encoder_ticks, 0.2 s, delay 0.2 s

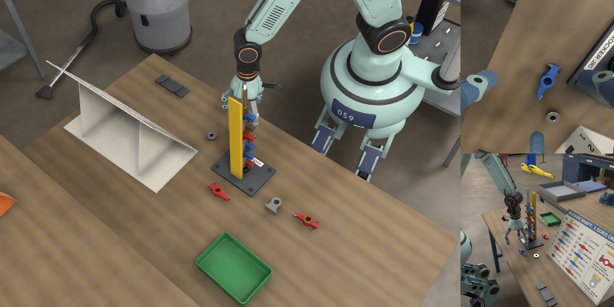R joints 43 19 126 15 29 -48, 258 -266 109, 0 0 -100, 99 -13 0, 96, tips 0 -56 147, 49 28 147, -48 28 147. Torso joints 205. Base. Camera 1076 217 1171, -49 -33 -80, -53 85 -2
2538,2261,3477,2219,2373,1498,96,0,-56,147,49,28,147,-48,28,147,205,0,0,2048

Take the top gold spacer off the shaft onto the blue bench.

2514,2126,3423,2159,2559,1593,98,0,-57,147,50,28,147,-49,29,147,205,0,0,2048
